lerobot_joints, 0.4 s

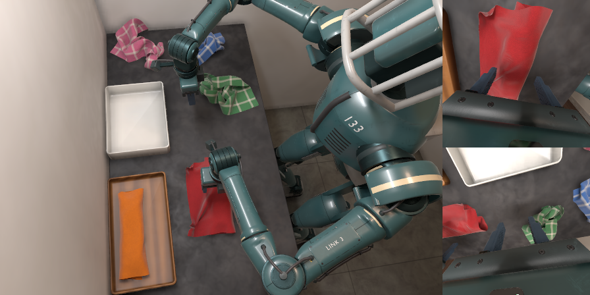R joints 90 47 -87 99 93 -95 52, 460 -218 167, -7 -1 -100, 0 -100 1, 50. L joints 81 26 -94 105 -100 85 -11, 408 61 73, 0 0 -100, -100 1 0, 80. Torso joints 323. Camera 511 372 1063, -12 -40 -91, -99 15 6
{"right_j1.pos": 90.3, "right_j2.pos": 46.9, "right_j3.pos": -87.4, "right_j4.pos": 99.4, "right_j5.pos": 93.5, "right_j6.pos": -95.5, "right_j7.pos": 52.4, "right_grip.pos": 45, "left_j1.pos": 80.9, "left_j2.pos": 26.5, "left_j3.pos": -93.7, "left_j4.pos": 104.8, "left_j5.pos": -99.6, "left_j6.pos": 85.0, "left_j7.pos": -11.3, "left_grip.pos": 73, "t1.pos": 323.2}

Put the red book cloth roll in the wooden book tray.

{"right_j1.pos": 90.3, "right_j2.pos": 46.9, "right_j3.pos": -87.4, "right_j4.pos": 99.4, "right_j5.pos": 93.5, "right_j6.pos": -95.5, "right_j7.pos": 52.5, "right_grip.pos": 45, "left_j1.pos": 78.6, "left_j2.pos": 25.9, "left_j3.pos": -95.2, "left_j4.pos": 103.7, "left_j5.pos": -102.2, "left_j6.pos": 82.9, "left_j7.pos": -11.0, "left_grip.pos": 73, "t1.pos": 323.2}
